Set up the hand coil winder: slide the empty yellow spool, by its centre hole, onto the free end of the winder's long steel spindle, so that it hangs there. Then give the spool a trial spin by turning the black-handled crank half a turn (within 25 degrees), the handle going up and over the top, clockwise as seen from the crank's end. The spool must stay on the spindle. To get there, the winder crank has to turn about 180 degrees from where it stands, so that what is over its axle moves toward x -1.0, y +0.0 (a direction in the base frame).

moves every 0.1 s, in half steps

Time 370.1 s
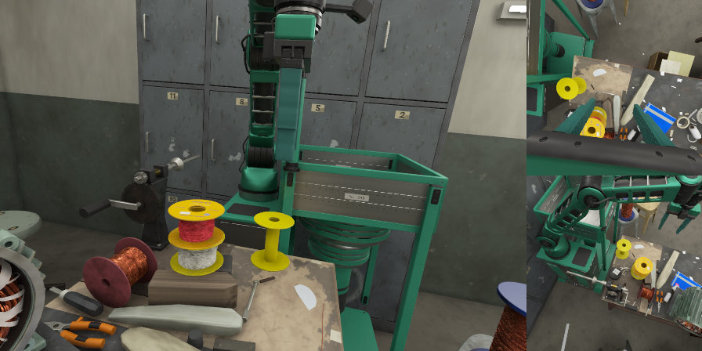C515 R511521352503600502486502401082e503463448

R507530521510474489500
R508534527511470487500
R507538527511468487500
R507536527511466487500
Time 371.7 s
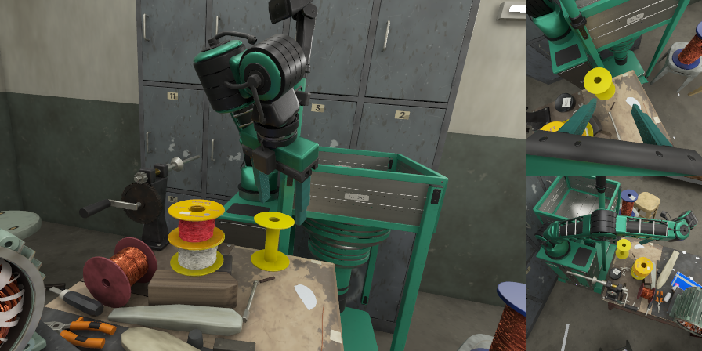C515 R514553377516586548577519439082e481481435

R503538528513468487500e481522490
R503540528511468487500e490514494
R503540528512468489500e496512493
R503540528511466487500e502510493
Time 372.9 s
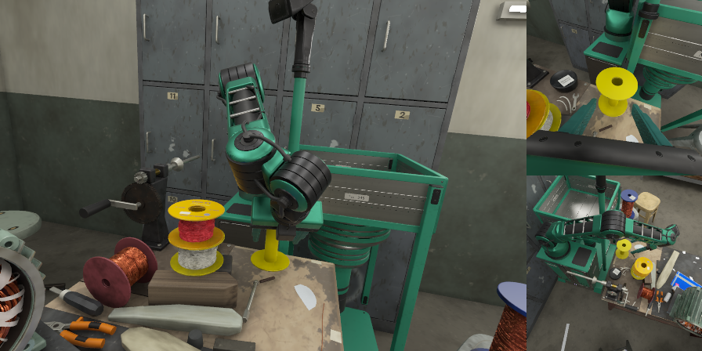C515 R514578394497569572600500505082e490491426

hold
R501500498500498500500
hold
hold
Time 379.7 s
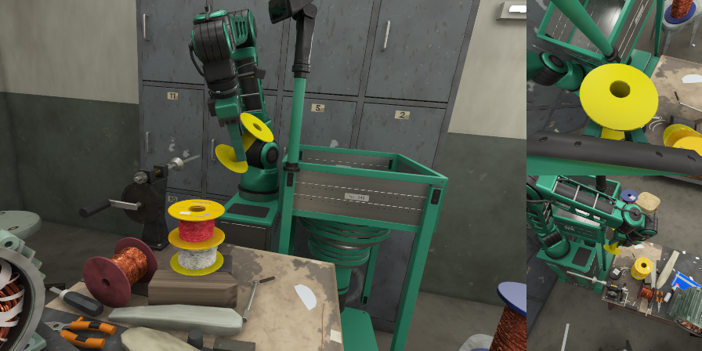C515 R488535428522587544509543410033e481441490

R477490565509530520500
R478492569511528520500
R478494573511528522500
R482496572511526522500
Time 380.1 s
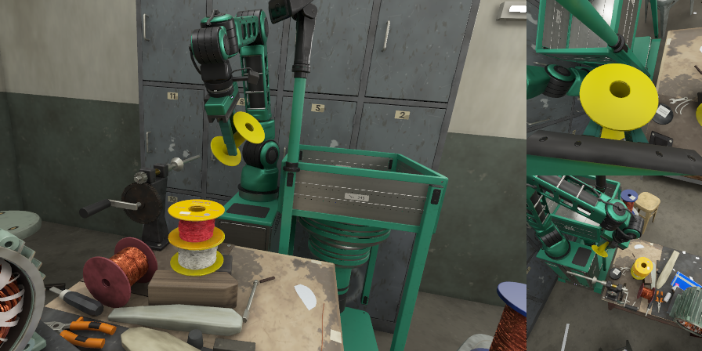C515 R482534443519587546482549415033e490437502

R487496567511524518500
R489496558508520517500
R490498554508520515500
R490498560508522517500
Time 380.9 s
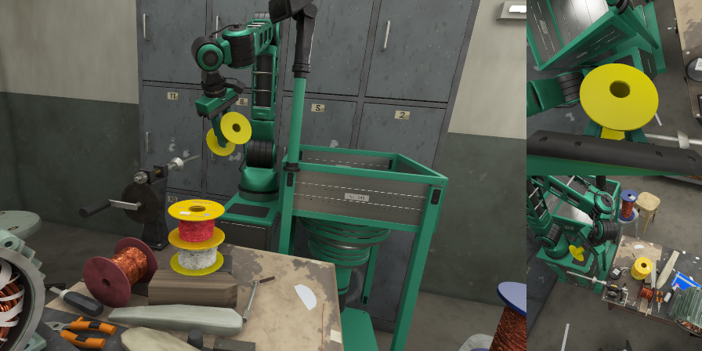C515 R473533471516585550443549435033e503434511

R480502579515528521500
R479500577515528521500
R476498578513528521500
R477498577513526521500
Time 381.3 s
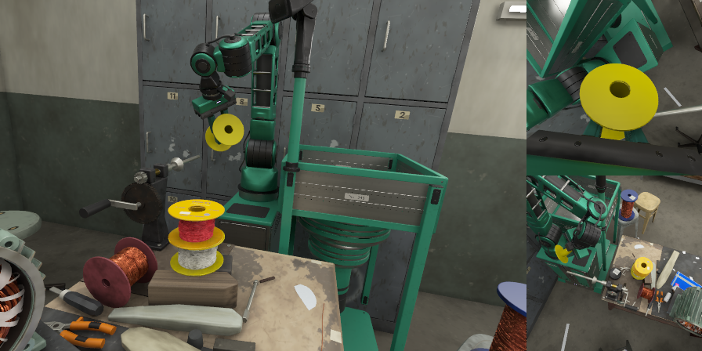C515 R468533488514583554423544453033e503434514

R477498577513528521500
R477496577513528521500
R477496575513528521500
R477500575513530521500
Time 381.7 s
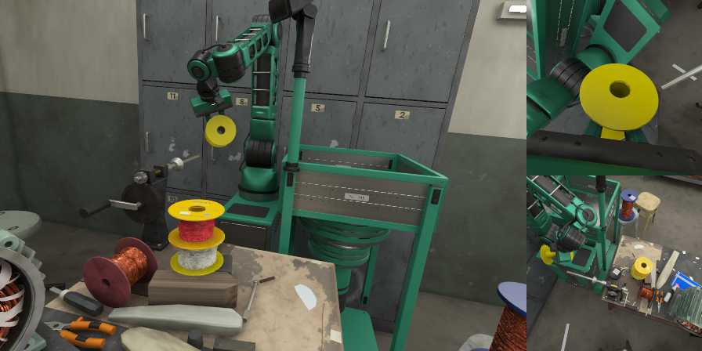C515 R462534505514580559409534475033e503433520

R478506569515530519500
R478516561516530515500
R478530546515530511500
R480548527514530505500
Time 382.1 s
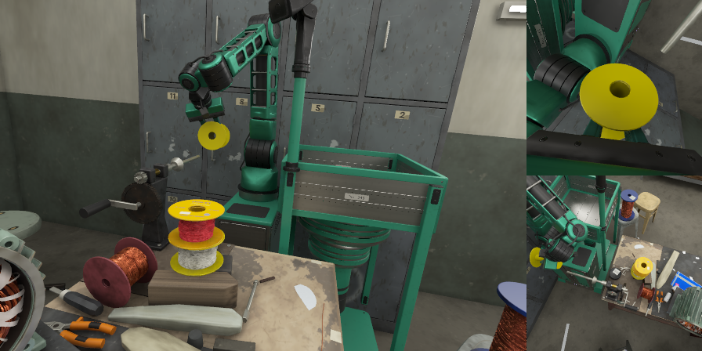C515 R457539517522574563404527501033e501434518

R485564506514530499500
R490566486511526495500
R495556479505518495500
R498536482501510496500
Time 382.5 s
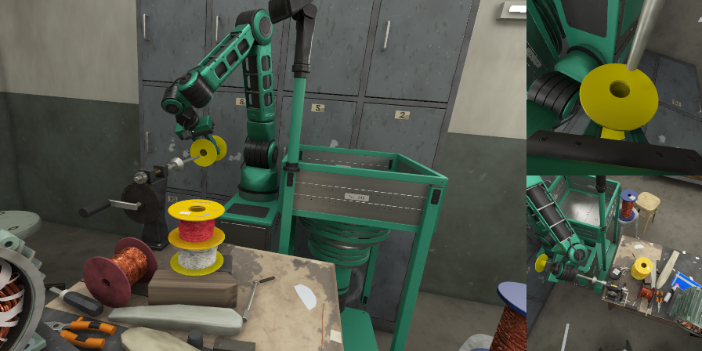C515 R455552515536567565407530520033e493436502

R500514490
hold
R504498499
hold
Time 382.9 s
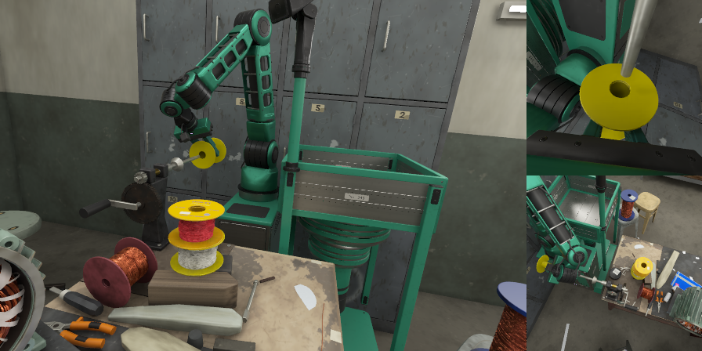C515 R455553514536568564407531520033e491437501

R500500492
R494500477499500502500
R494502465
R493502461
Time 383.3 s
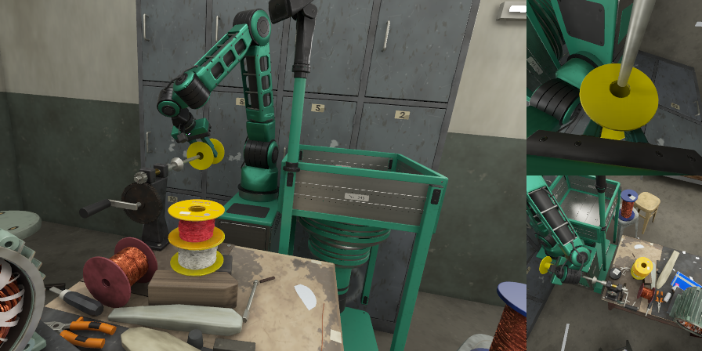C515 R453554509536568564407530520033e491437499

R492500457
R492498450498500500500
R493498444e481518447
R491500438
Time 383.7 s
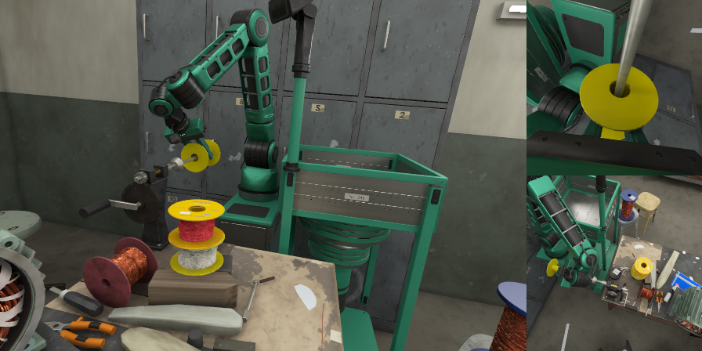C515 R451554498536569563407530520033e489439492

R489500431
R488500431
R490498432
R490500432
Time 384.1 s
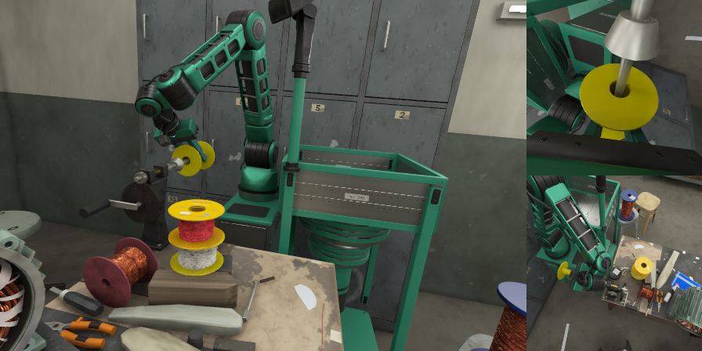C515 R448554483535569563407530520033e487443482

R492504440
R493506454
R497506472
R501504487
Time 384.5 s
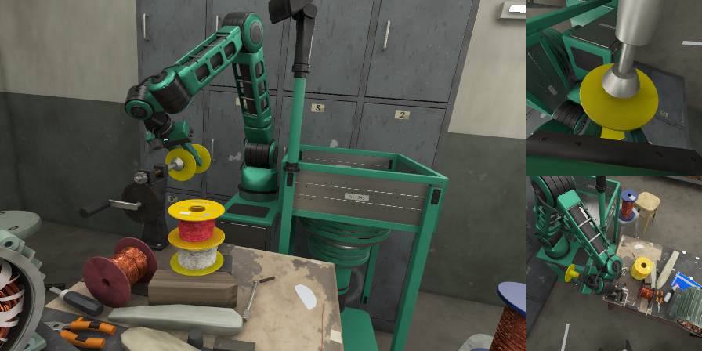C515 R446555475535569564407530520033e485447475

hold
R502498500
hold
hold
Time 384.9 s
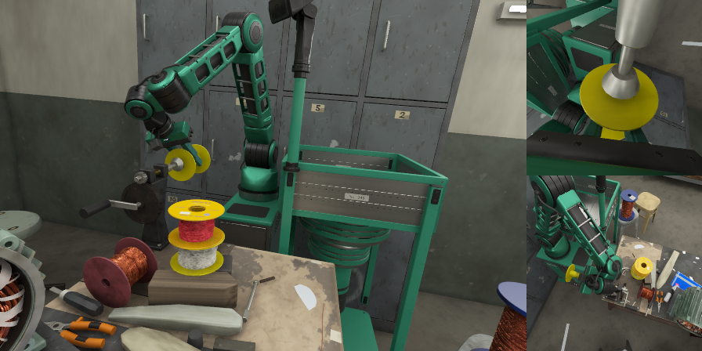C515 R446555475535569563407530520033e485447475

hold
hold
hold
R502498501
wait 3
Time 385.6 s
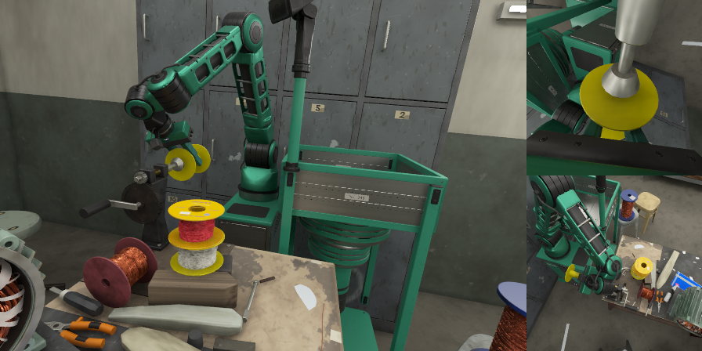C515 R446555475536569563407530520033e485447475

R504500499500500500526
hold
hold
hold
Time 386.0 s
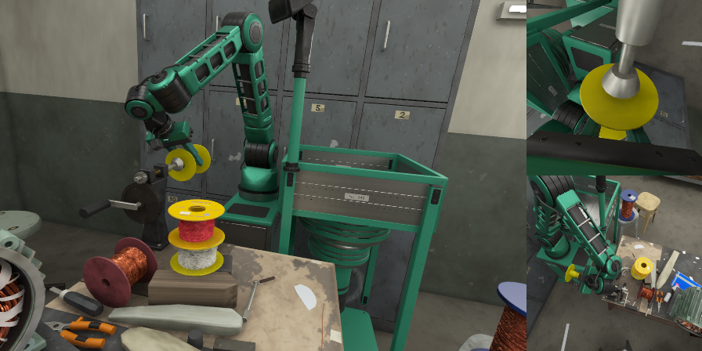C515 R446555475536569563407530520054e485447475

hold
hold
hold
Re502508483
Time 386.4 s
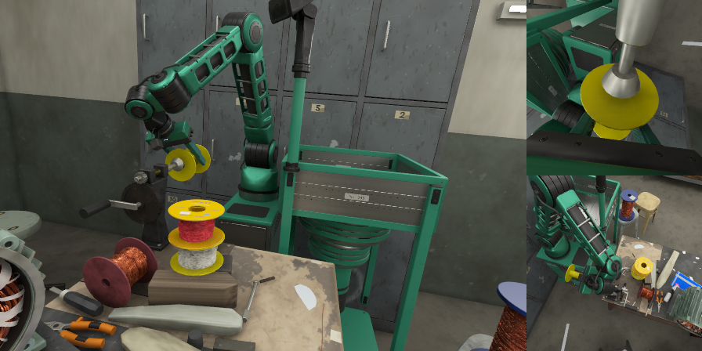C515 R446555475536569563407530520059e485447475

Re512508481
Re512508481
Re506508482
Re512508481
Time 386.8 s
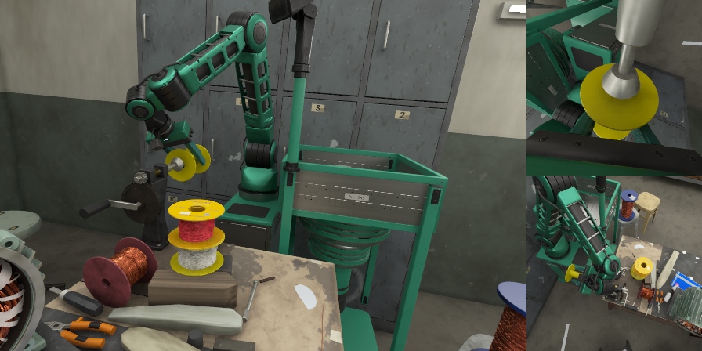C515 R446556475536569563407530520059e488446474

hold
Re511510479
hold
Re503512477
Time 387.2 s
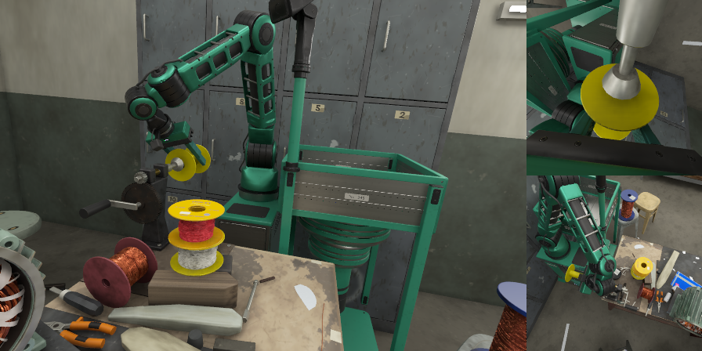C515 R446556475536569564407530520059e494446473

R500496498
R496478493
R487456487
R478432478
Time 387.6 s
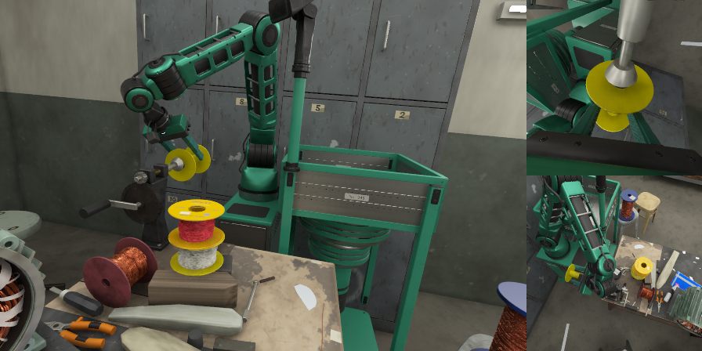C515 R444549473536569563407530520059e498447471

R471418474e507522459
R466416461499500502500
R460424446497500505500
R461450423494502508500e445514484
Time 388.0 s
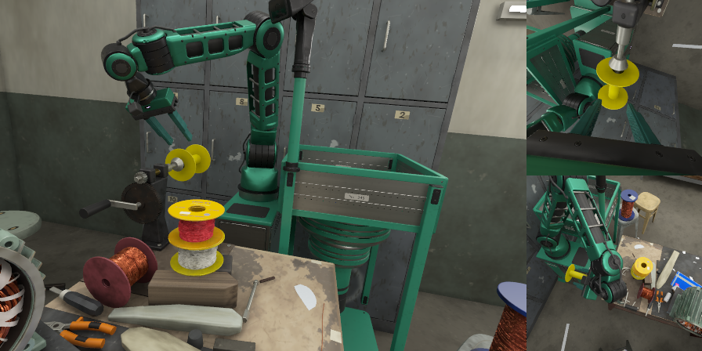C515 R435533463534572561406528519059e500449467

R463478406488502511500
R463492396485504514500
R464498391483504514500
R461498390483502514500
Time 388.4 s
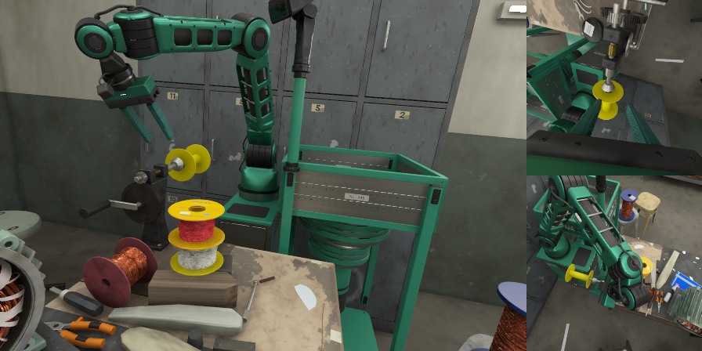C515 R427531441527581552404521519059e490451465

R463498390483502514500
R463502388483504516500
R464506391481504517500
R464518391481502515500
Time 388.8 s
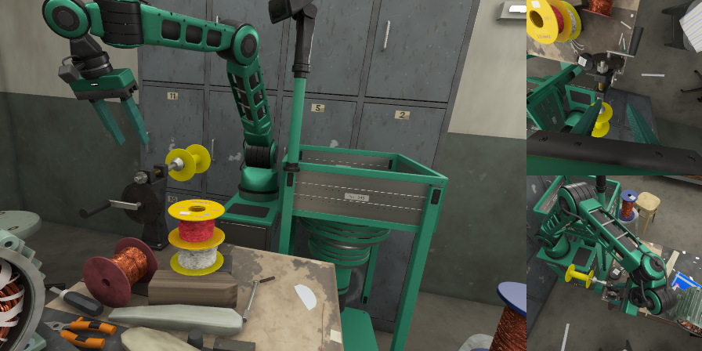C515 R418532418519589542402512519059e482458458

R465530395483502514500
R468550401483502514500
R474562408485502514500
R477572423486502512500
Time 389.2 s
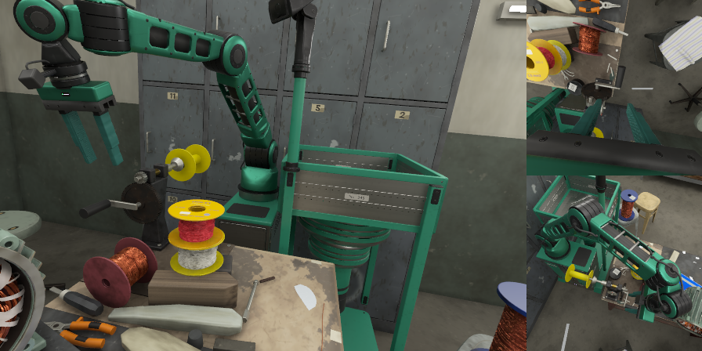C515 R412543398510594532402504519059e475467450

R484580434488502511500
R489568453490502509500
R494552468493502506500
R498528484495500503500
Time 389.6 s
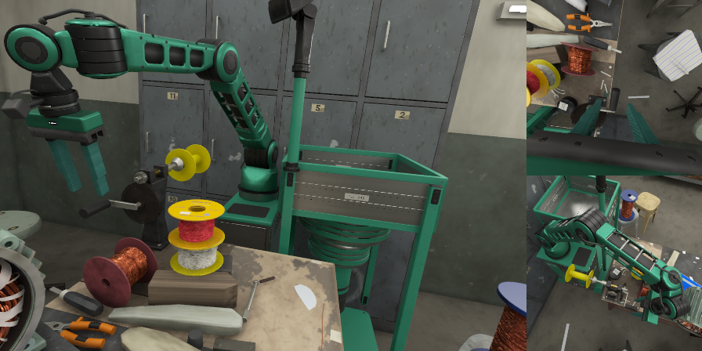C515 R409556389506596527402500520059e470473446

hold
hold
hold
R503518505
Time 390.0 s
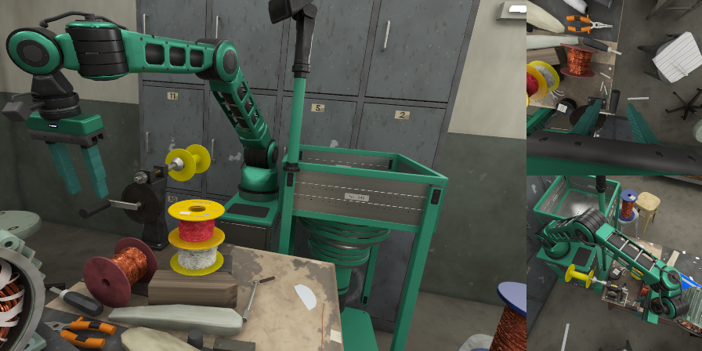C515 R409557389505597526402500520059e469473446

R504536509
R503548514
R503550514
R503546512
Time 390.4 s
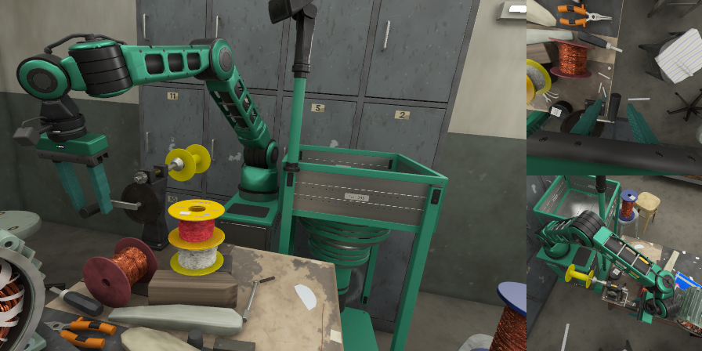C515 R409568392505596526402500520059e466472448

R504536509
R503520505
hold
hold
R502498500500500500460
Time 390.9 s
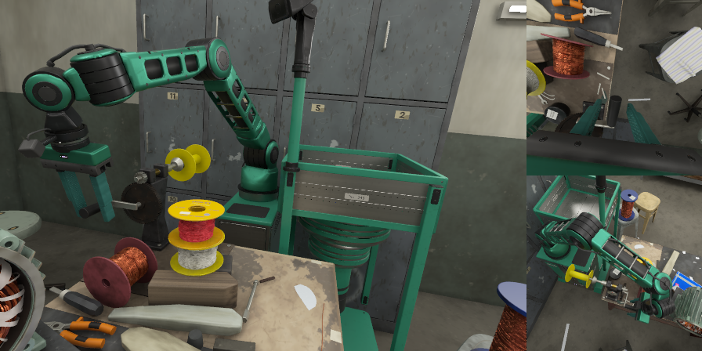C515 R410572393505597526402500520059e463472450

hold
hold
hold
R502498500499502502494
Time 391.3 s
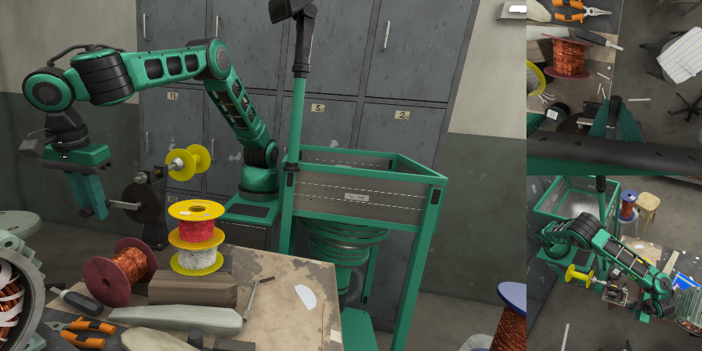C515 R410572393506597526402500520023e463472450

hold
R502496500500500500493
R504480499500500500504
R508460498500500500500
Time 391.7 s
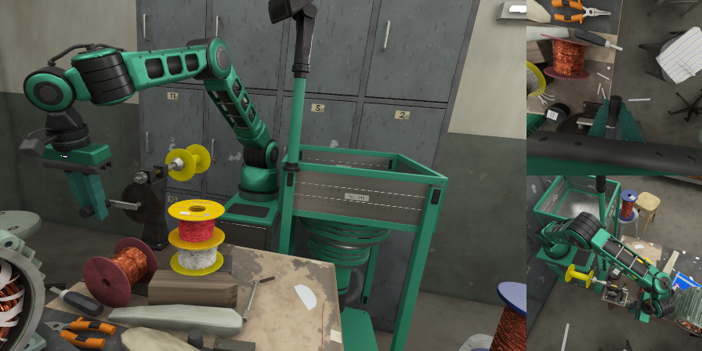C515 R410571393505597525402500520023e464472450

R518444496
R529442493
R545444489e518486506
R561452487
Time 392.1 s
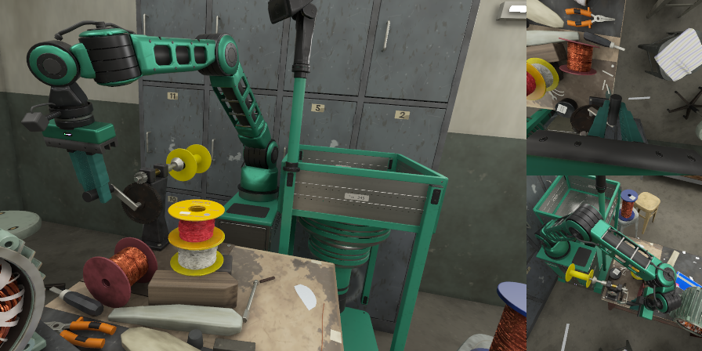C515 R413559392504597525402498521023e471468451

R578464483
R584484482501498496506
R586504481501498496504
R578522483
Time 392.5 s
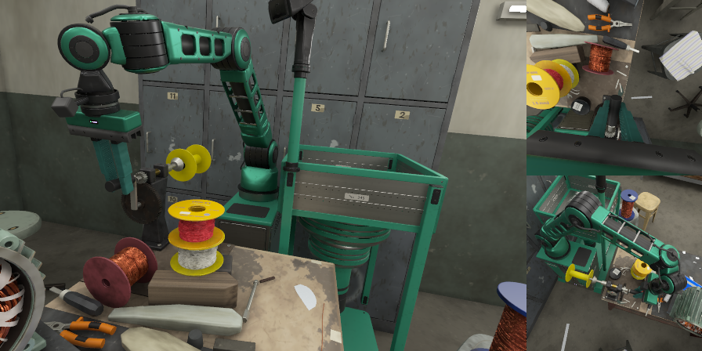C515 R429554389504597525402499521023e478464452

R574538484
R563548487
R549554490
R534556494
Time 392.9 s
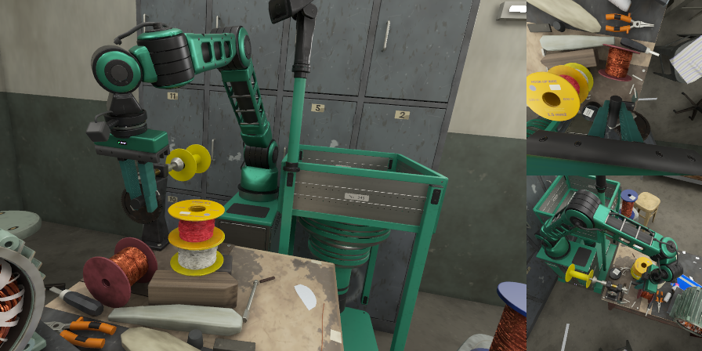C515 R442563386504597526402498520023e478464452

R519552495
R510546498
R504528499
R502510500499500496500
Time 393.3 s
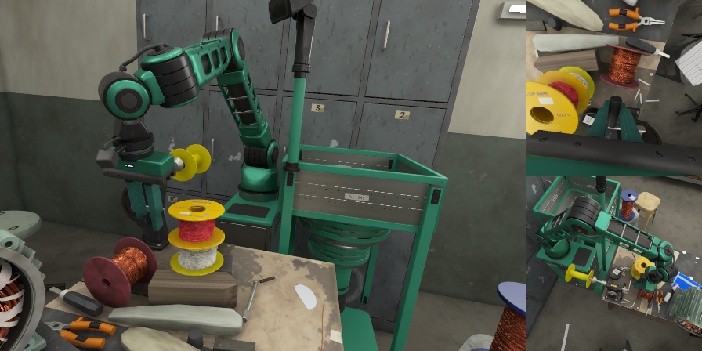C515 R444572385504597526402499520023e474466451

R502500500
hold
hold
R502500500500500500521
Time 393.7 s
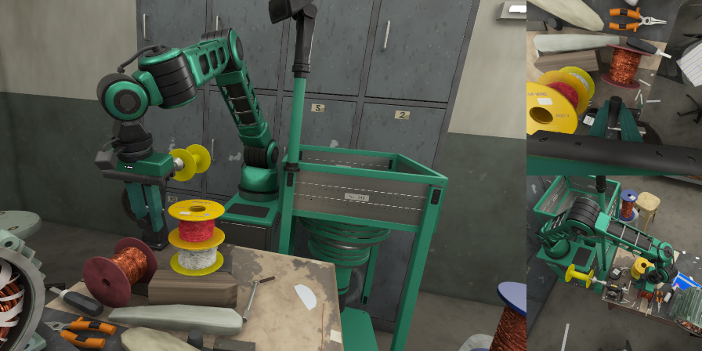C515 R444572385505597525402500520023e473466451

hold
hold
hold
R502498500
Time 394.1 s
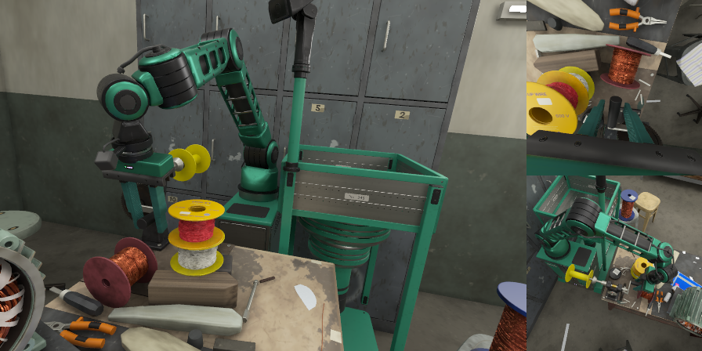C515 R444573386505597525402500520044e473466451

hold
R501494498
R501476494
R501456487
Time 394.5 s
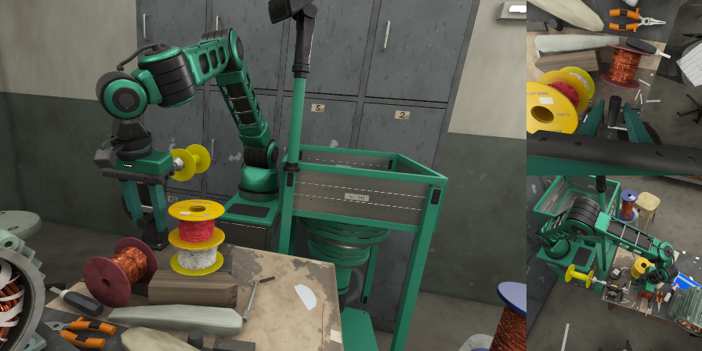C515 R444571385505597525402500520044e474466451

R500434482
R497420478
R499416478
R499420478500500500539
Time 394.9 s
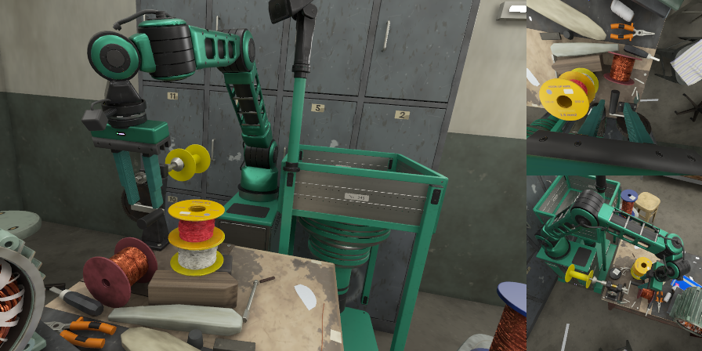C515 R443555381505597525402500520044e483466448

R500436482e511510487
R497456488e498508492
R501478496
hold
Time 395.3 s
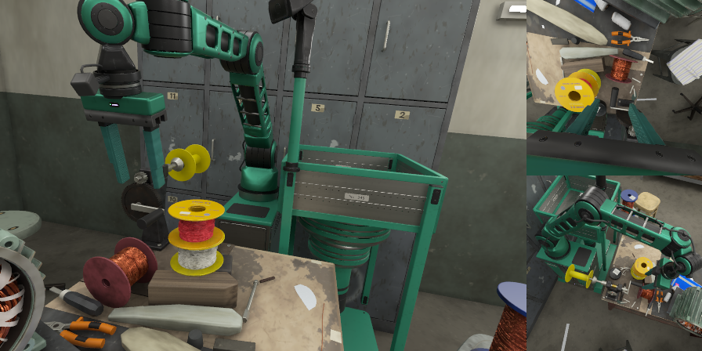C515 R443545378505597525402500520082e487466446

hold
hold
hold
hold
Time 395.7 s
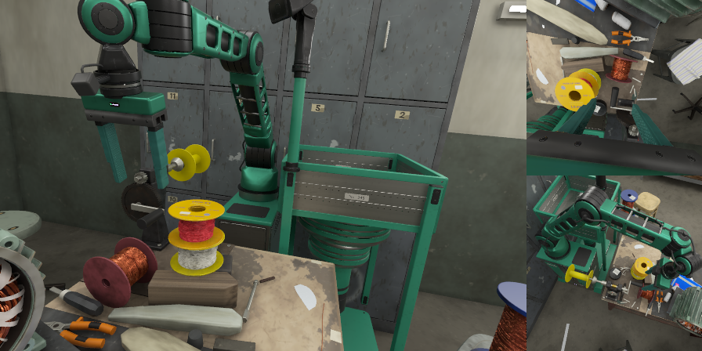C515 R443545378505597525402500520083e487466446

hold
hold
hold
hold
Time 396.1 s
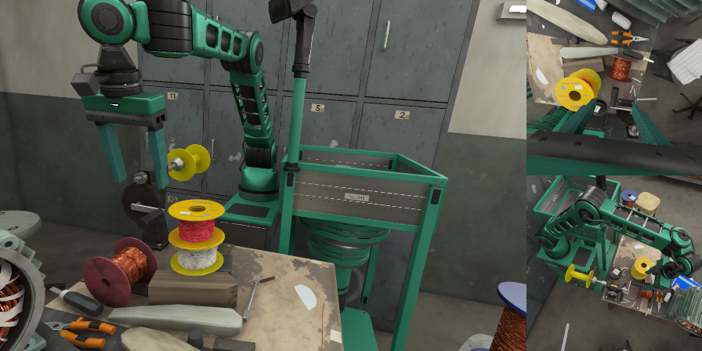C515 R443545378505597525402500520083e487466446

done
